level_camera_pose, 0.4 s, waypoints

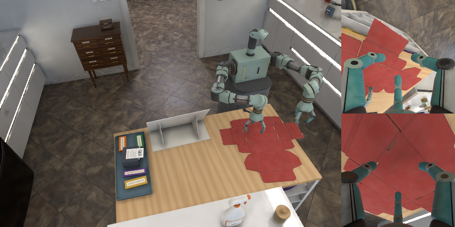R 482 1308 1078, -1 99 -10, 96 4 29, 102, tips 0 -61 147, 51 29 147, -50 29 147. L 778 1242 1066, -3 97 -23, 92 -6 -38, 63, tips 0 40 142, 34 -20 142, -34 -20 142. Base. Camera 1370, -6 72 69, 100 8 0
R620827519499599490596504529102t500500500i500500500m500500500 L694810517497597477592494462063t500500500i500500500m500500500 B500500500

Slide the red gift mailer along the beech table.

R601823497500598479590509542092t500505500i498499499m501499500 L690817498495592462591489461064t500500501
